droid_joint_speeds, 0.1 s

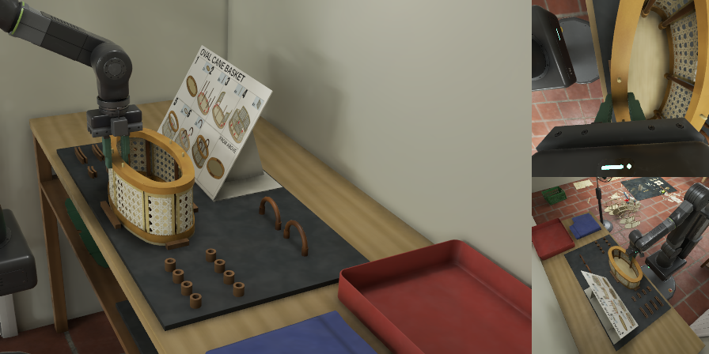R joints 7 10 107 0 63 -95, 372 -102 150, 0 0 -100, 100 -3 0, 26. Torso joints 372. Base. Camera -58 -1510 824, 45 78 -44, 87 -49 4

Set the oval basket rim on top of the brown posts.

[0.00, 0.04, 0.04, 0.00, -0.08, 0.00, 1.00, 0.000, 0.000, 0.000, 0.00]
